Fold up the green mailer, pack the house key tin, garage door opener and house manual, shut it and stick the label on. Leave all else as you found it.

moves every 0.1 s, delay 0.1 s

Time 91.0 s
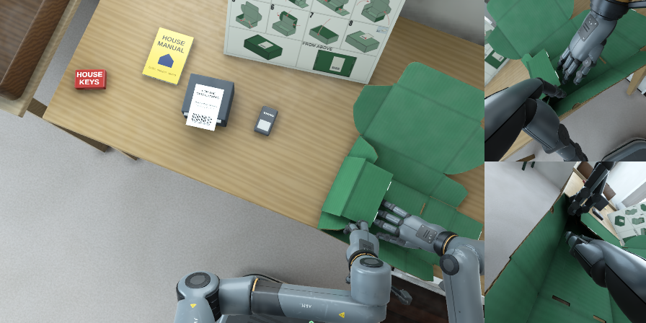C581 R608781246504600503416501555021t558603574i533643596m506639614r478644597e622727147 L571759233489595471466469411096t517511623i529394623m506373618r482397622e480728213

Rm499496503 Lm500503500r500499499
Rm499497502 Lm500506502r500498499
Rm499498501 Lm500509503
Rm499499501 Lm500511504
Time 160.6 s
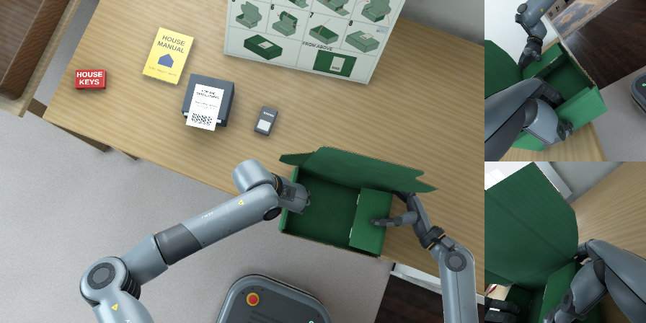C581 R589766267405524520526526593096t518491622i529606623m506607624r482607621e618729147 L531771265502600498402502520008t516463622i525439624m506437623r486435620e440704220

L495502501496500482500t504477490i499517494m500508497r500503500
L494502501496500481500i499517493m500509497
L494502502496500482500t504478490i499519492r500504499
L494503502496500484500t504478489i498521491m500511495r500505498
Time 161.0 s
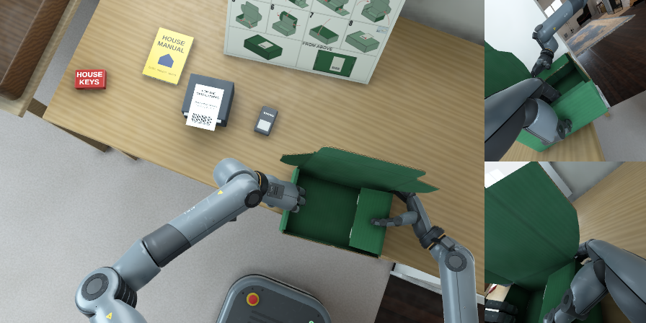C581 R589766267405524520526526593096t518491622i529606623m506607624r482607621e618729147 L530771266525597494405525520003t516458620i525439624m506438623r486436621e438707215

L496502501498500490500
L498501501500500498500t504476489i498522491m500512495r500506498
L501502500501500506500
L504504499502500512500t505475488i498522490m500512494
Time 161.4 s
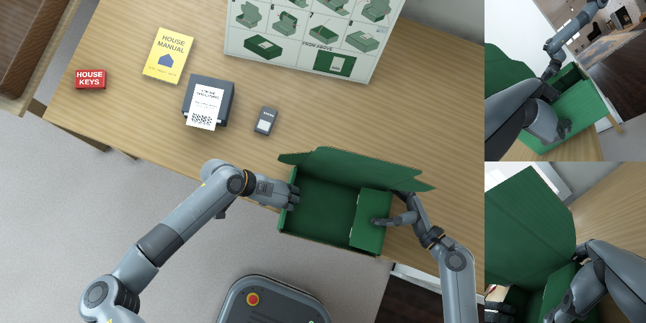C581 R589766267405524520526526593096t518491622i529606623m506607624r482607621e618729147 L529772266537592491410538519003t516459620i525440624m506438624r486436621e438710212

L505505499503500515500
L505507498504500516500
L505508498504500517500
L505509499504500518500
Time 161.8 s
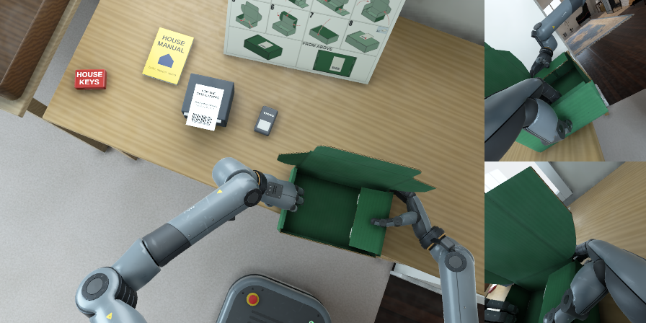C581 R589765266405524520526526593096t518492622i529606623m506607624r482607621e618729147 L530772266517598496404518520003t516460621i525441624m506439623r486438620e438706217

L504510499504500519500
L504511499503500518500t506469483i499518492m500508497
R501503501t497500500 L503512499502500512500
hold
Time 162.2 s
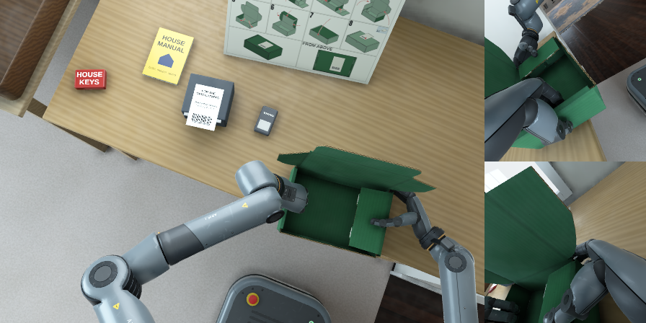C581 R589765266405524520526526593096t518492622i529606623m506607624r482607621e618729147 L530772266491600502403491520003t516462622i524443623m506441622r486440619e442703223

L500511500499500502500
hold
hold
L500513499500500504500
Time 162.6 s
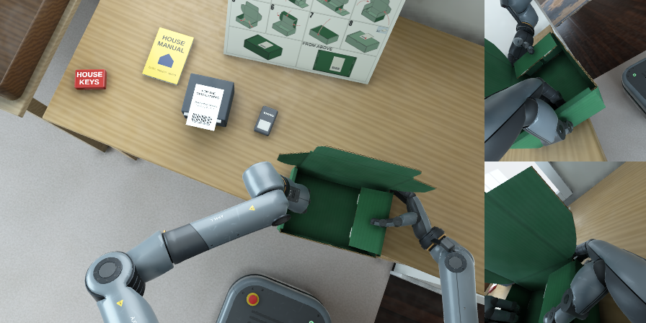C581 R589765266405524520526526593096t518492622i529606623m506607624r482607621e618729147 L531772266487599502403487520003t516462622i524443623m506441622r486440619e443703224

L501514499501500507500
L501515499501500508500
L500515500500500507500
hold
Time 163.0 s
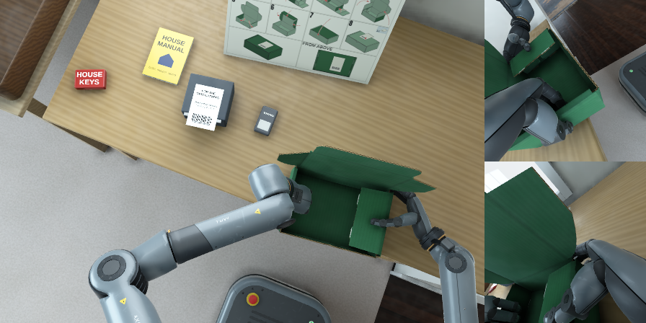C581 R589765266405524520526526593096t517493622i529606623m506607624r482607621e618729147 L531772266480598505404480520004t516463622i524444622m506442621r486441619e445703225

Rt498499500
L499514500499500502500
hold
hold
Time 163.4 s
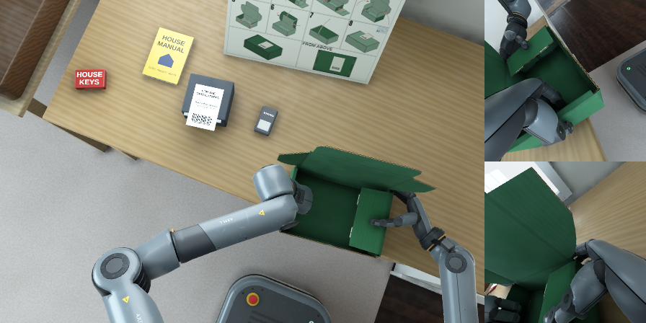C581 R589765266405524520526526593096t517493622i529606623m506607624r482607621e618729147 L531772266477597505405477520004t516463622i524444622m506442621r486441619e446703226

L499516500500500504500
L499517500500500508500
L499518500500500509500
R501504503 L499518500500500507500
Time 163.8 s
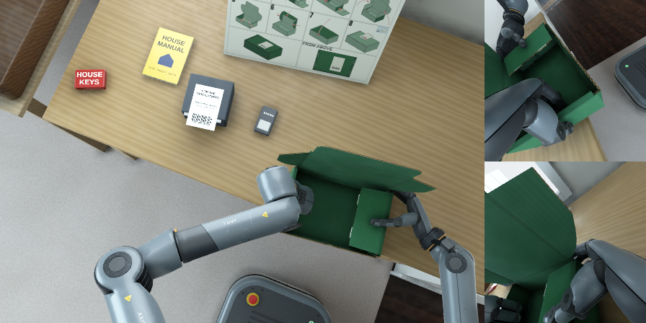C581 R589765266405524520526526593096t518493623i529606623m506607624r482607621e618729147 L531773266471596506406471520004t516464622i524445622m506442621r486441619e449704228

L498517500500500505500
Rt498500500
hold
hold
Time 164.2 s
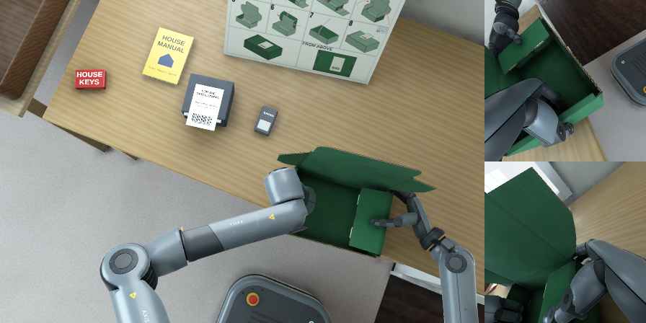C581 R589765266405524520526526593096t518493623i529606623m506607624r482607621e618729147 L531773266468595507407468519005t516465622i524446621m506443621r486441619e449704228

hold
Rt498500499
hold
Rt498500500
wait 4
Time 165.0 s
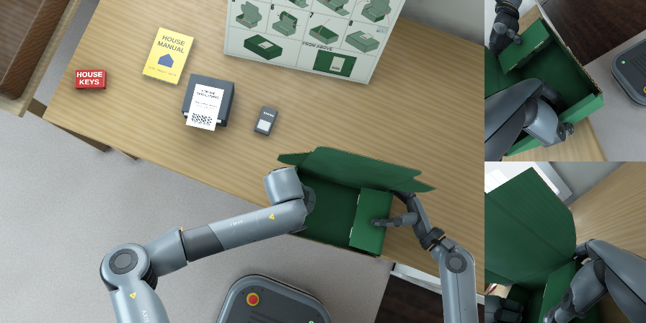C581 R589765266405524520526526593096t518493623i529606623m506607624r482607621e618729147 L531773266468595507407468519005t516465622i524446621m506443621r486441619e449704228

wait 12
L497515501498500499500t504474489i499510496m500504499e498498500
L498513501497501496500t501492498i500503499m500501500
Rt497500499 L499511502497501495500t500501500i500499500m500499500r500499500
L499509502498500494500t500501500m500497500r500498500
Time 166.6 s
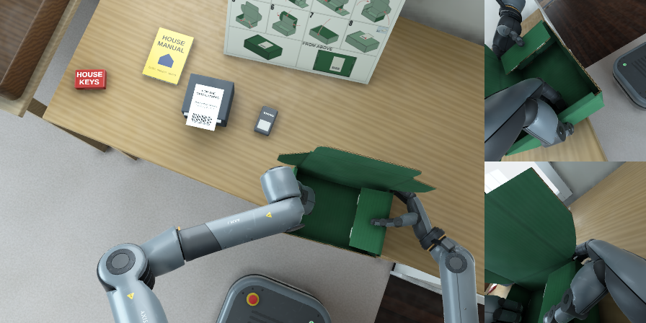C581 R589765266405524520526526593096t518492623i529606623m506607624r482607621e618729147 L532773266472596506406472520005t516466622i524446621m506443621r486441619e448703228

L500503502498500494500t500501499i500498500m500497500r500497500
L500499501498501493500t500501499i500498500m500497500r500497500
L501498501498501493500t500507500i501492501m500493501r499493501
L501498501498500493500t501509501i501489502m500492502r499493501
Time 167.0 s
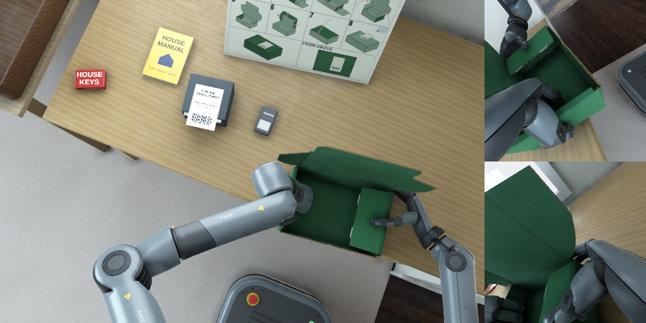C581 R589766267405524520526526593096t517491622i529606623m506607624r482607621e618729147 L532774266482598503404482522011t515469622i524443621m506440621r486439619e446703226

L501498502498500492500i501490502m500493502r499494502
L501498502499500492500t501503501i500495502m500496502
L501498501499500493500i500498501r500498501
L501498501498500493500i500499501m500498501
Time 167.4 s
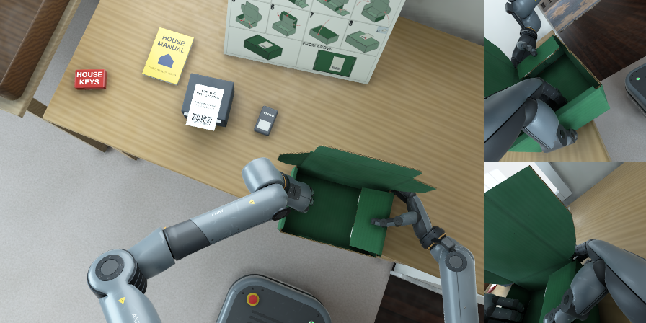C581 R589766267405524520526526593096t517491622i529606623m506607624r482607621e618729147 L533772267493600501403493522029t516477623i525432624m506432623r485431621e443703224

Rt498501500
Li500499500
hold
hold
L500491501500501500500
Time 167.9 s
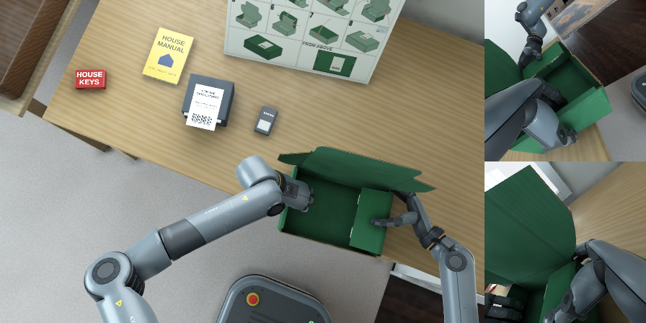C581 R589766267405524520526526593096t517491622i529606623m506607624r482607621e618729147 L533772267500600499403500522030t517477624i526430624m506430624r485430621e442703223

L499480502
L498476502
L498477501
L497479502501500503500
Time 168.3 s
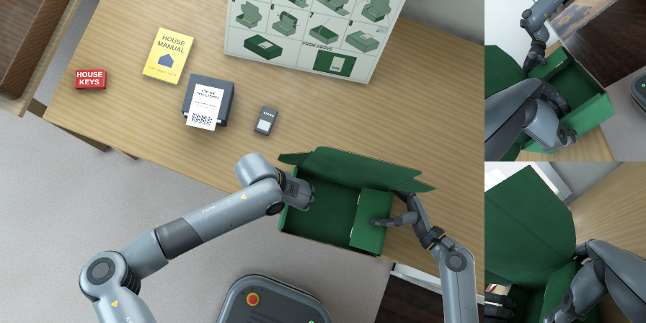C581 R589766267405524520526526593096t517491622i529606623m506607624r482607621e618729147 L533764267500600499403500523030t517477624i526430624m506430624r485430621e441700224

L495483501501501506500
L491488499502501511500
L488493497503500514500
L490499498504500513500
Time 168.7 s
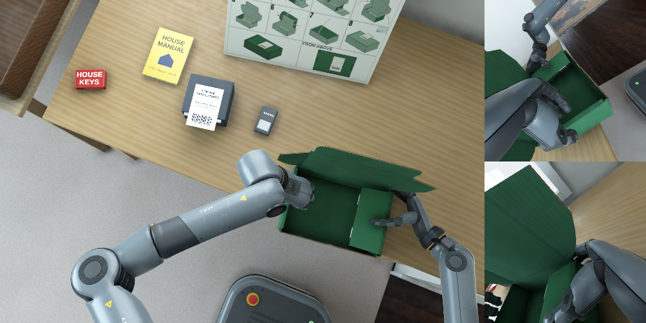C581 R589766267405524520526526593096t517491622i529606623m506607624r482607621e618729147 L530756268491600501403491524030t517477624i526430624m506430624r485430621e439696226

L493503499503500509500
Rt499501500 L497506499501500505500
L499508499
L500508500
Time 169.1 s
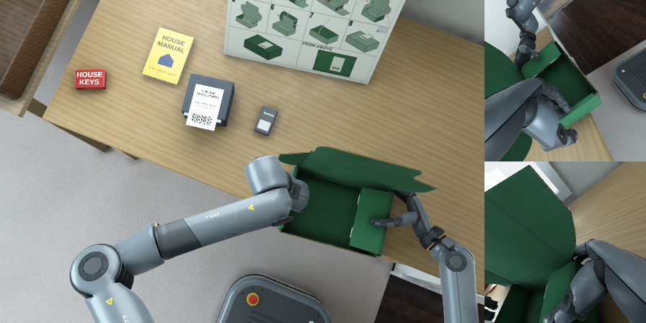C581 R589766267405524520526526593096t518491622i529606623m506607624r482607621e618729147 L526757267476597505406476523030t517477624i526430624m506430624r485430621e440694228

L500507500
L500507500
L499508501i500498501
Rt498500500 L499508501m500498501
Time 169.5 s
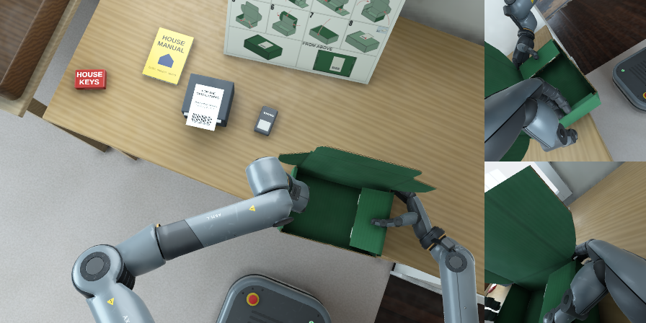C581 R589766266405524520526526593096t518492622i529606623m506607624r482607621e618729147 L526758267477597505406476523028t517477624i525433624m506432624r485430621e440695228

L498508501i500496501
Li500495502
Li501494502m500496502
Li501493502
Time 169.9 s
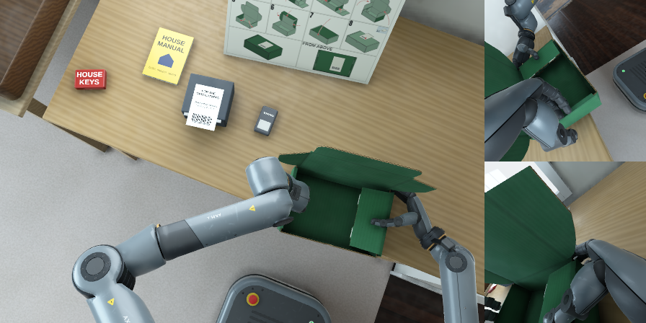C581 R589766266405524520526526593096t518492622i529606623m506607624r482607621e618729147 L526758267477597505406477523028t517477624i525433624m506432624r485430621e440695227

Lm500496502
Li501492502m500495501
hold
Li501491502
